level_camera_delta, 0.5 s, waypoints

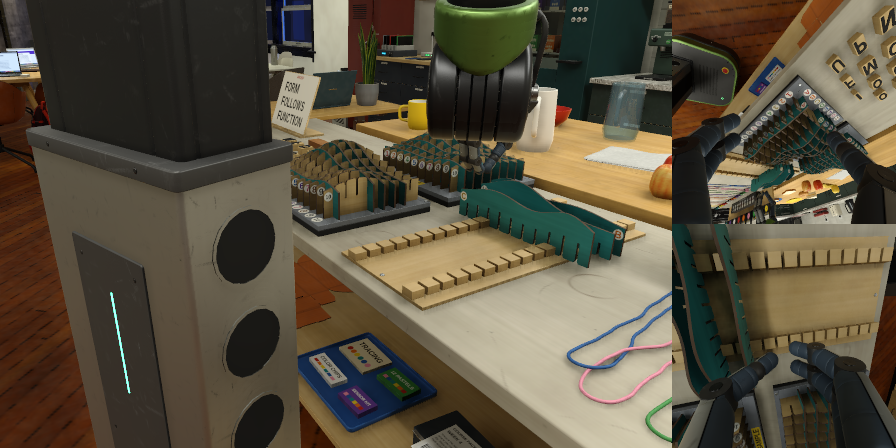R 255 241 904, -16 98 -8, -85 -18 -50, 12, tips 0 -15 145, 12 14 146, -12 14 147. L -250 171 1136, 43 90 3, 35 -20 91, 94, tips 0 56 146, 12 -55 147, -12 -55 146. Base. Camera 381, 0 36 93, 100 1 0

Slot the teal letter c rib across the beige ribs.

R583541464501500500501t500500500i500499500m500500500 L500500500500500500501t500500500i500500500m500500500 B500500500
